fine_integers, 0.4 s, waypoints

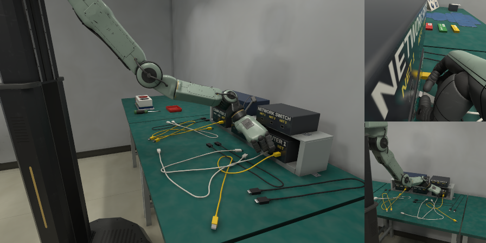R 786 -106 845, 51 1 -86, 4 -100 1, 2, tips 21 41 129, 25 70 132, 8 54 76, -14 51 67. Base. Camera 392 -838 1211, 6 95 -30, 100 -7 -2
78571,-10583,84479,30246,730,8373,171,2145,4119,12925,2462,6989,13244,820,5412,7587,-1366,5149,6736,0,0,0

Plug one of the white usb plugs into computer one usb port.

78861,-10449,84680,30727,511,8535,0,2705,6815,11175,2978,4418,11324,822,5410,7596,-1367,5141,6733,-13,0,-3
